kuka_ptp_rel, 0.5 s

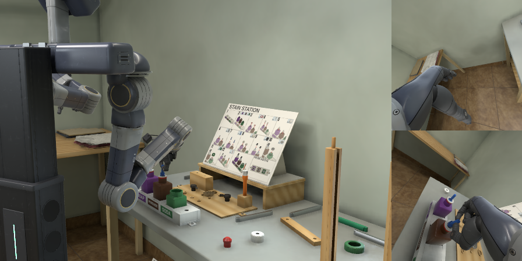R joints 86 -6 -73 121 36 -90 -50, 402 -122 152, 16 17 -97, 68 69 23, 0, tips 18 34 107, 19 55 108, 6 43 69, -10 41 61, -21 40 55. L joints 3 80 61 78 -37 -102 -63, 543 459 328, 0 0 -100, -100 0 0, 96, tips 15 12 123, 21 -106 124, 4 -106 125, -13 -107 122, -28 -104 102. Torso joints 641. Base. Camera -936 -930 564, 88 44 -17, 45 -89 0

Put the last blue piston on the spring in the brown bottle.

R: PTP_REL {A1 -15.23, A2 22.50, A3 -3.77, A4 -2.55, A5 1.63, A6 4.49, A7 24.87}
L: PTP_REL {A1 0.12, A2 0.04, A3 0.02, A4 -0.19, A5 0.01, A6 0.06, A7 0.03}
